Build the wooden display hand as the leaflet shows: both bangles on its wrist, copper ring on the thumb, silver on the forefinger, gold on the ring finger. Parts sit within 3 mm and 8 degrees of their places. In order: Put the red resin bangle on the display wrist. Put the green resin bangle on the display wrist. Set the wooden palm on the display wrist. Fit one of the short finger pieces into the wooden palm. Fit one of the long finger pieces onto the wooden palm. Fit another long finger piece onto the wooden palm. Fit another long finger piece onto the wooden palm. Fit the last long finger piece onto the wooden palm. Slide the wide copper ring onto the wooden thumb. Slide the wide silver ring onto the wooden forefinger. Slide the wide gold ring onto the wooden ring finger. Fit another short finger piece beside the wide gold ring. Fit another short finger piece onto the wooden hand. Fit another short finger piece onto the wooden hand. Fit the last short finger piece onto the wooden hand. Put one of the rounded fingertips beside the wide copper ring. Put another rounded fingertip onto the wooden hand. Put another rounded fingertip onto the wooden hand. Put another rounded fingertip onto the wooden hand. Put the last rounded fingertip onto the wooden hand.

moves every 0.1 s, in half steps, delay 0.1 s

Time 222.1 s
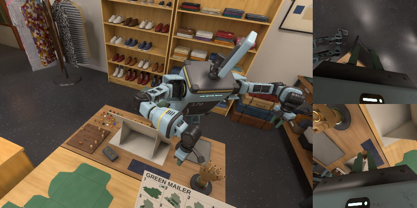C537 R549667357497600501436499423015e494615409 L718659433500600500533500406032e748625501

hold
hold
hold
hold
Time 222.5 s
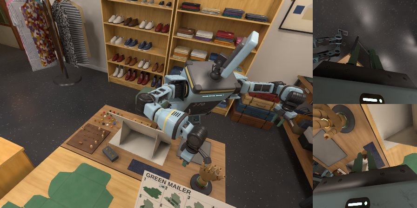C537 R553667357497600501438499422015e497615407 L721659435500600500535500406032e750625504

hold
hold
hold
hold
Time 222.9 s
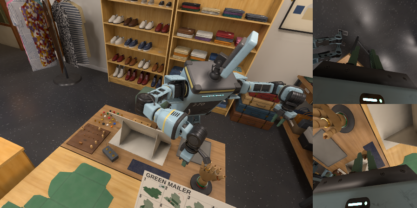C537 R553667357497600501437499422015e497615407 L721659435500600500535500406032e750625504

R515492500500498500500
R533482498500494500500
R554470497500490500500
R571462498501488502500
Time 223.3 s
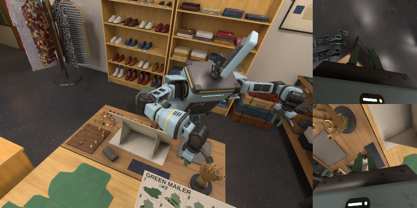C537 R556665357497600501439499421015e499614406 L721659435500600500535500406032e750625504

R583456499501486502500
R587454498500486500500
R589458498500486500500
R587464498502486500500e582472480
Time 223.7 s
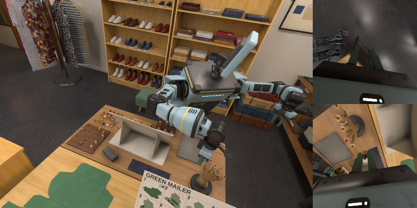C537 R573656356496600502447500415015e513610400 L721659435500600500535500406032e750625504

R587482498502486500500
R581502498500486500500
R549526500500490500500
R516534500500494500500
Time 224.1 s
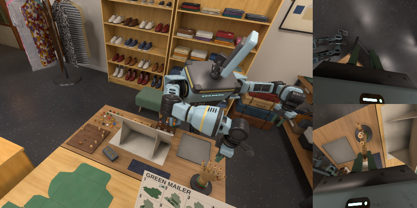C537 R592652356495600502457500410015e530606396 L721659435500600500535500406032e750625504

R500526500
hold
hold
hold
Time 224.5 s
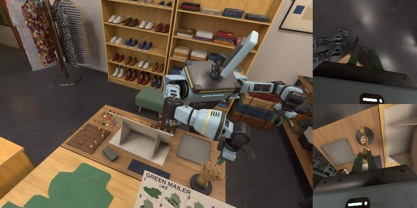C537 R594656356495600502459500409015e532609395 L721659435500600500535500406032e750625504

hold
hold
hold
R498510501498500500500
R497520503499500498500
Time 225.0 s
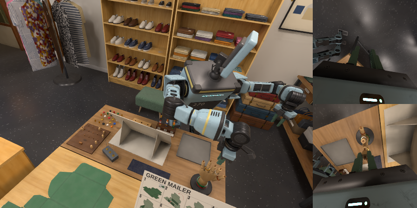C537 R594657356495600502459500409015e532609395 L721659435500600500535500406032e750625504

R497526503
R498522501
R498520500
R500518500
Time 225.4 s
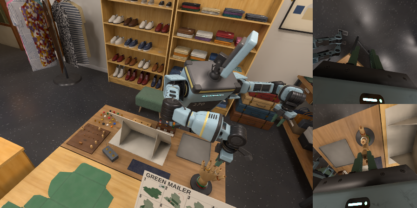C537 R594662356496600502459500409015e530611395 L721659435500600500535500406032e750625504

R500520502
R498518501
R498512500
hold
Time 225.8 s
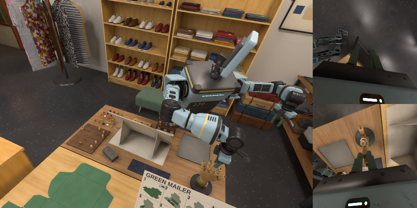C537 R593665356496600501459500409015e529613394 L721659435500600500535500406032e750625504

hold
hold
R500500500
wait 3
R500500500500500500510
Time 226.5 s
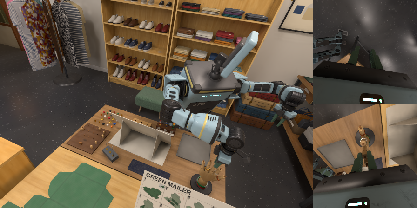C537 R593665356496600502459500409015e529613394 L721659435500600500535500406032e750625504

hold
hold
hold
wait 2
R500482498
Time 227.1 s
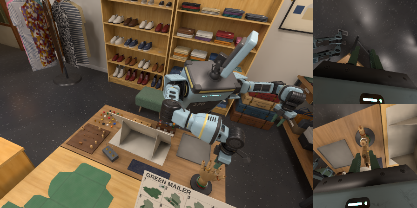C537 R593665356496600502459500409025e529613394 L721659435500600500535500406032e750625504

R498462500500498500500
R485444500500488500500
R465442499500478500500
R435470498500472498500
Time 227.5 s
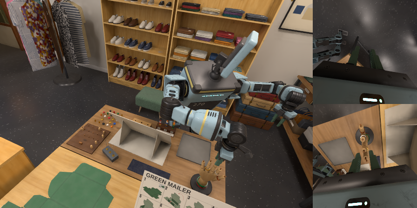C537 R591656356496600501465500406025e529610395 L721659435500600500535500406032e750625504

R412506498500466498500
R403530500500466498500
R411536502500468498500
R432532501502474500500
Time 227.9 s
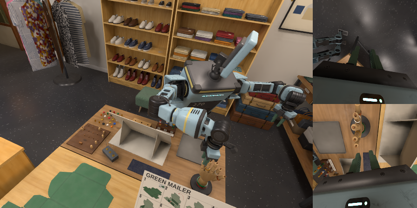C537 R573658356498600501488500401025e514611399 L721659435500600500535500406032e750625504

R452522500502482500500
R477512500500490500500e481500510
hold
R500498500
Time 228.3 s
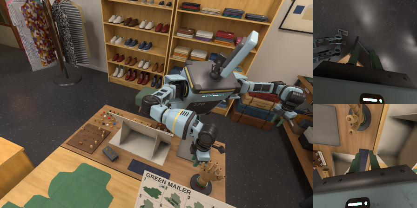C537 R564662356498600500500500400025e505615403 L721659435500600500535500406032e750625504

hold
hold
B500498497
B499494492
B499490486
